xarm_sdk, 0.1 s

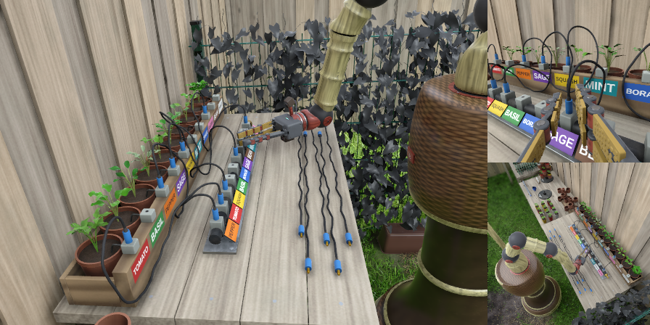R 675 -73 94, 85 52 -6, 52 -85 1, 22. Base. Camera 524 1026 579, 13 -88 -45, -99 -11 -7
arm.set_servo_cartesian([674.6, -72.6, 93.9, 169.3, -86.3, 42.2])
arm.set_gripper_position(140)
base.move(0.0, 0.0, 0.0)

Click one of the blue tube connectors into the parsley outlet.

arm.set_servo_cartesian([648.3, -97.5, 117.5, 176.4, -79.8, 38.2])
base.move(0.1, 0.0, 0.0)
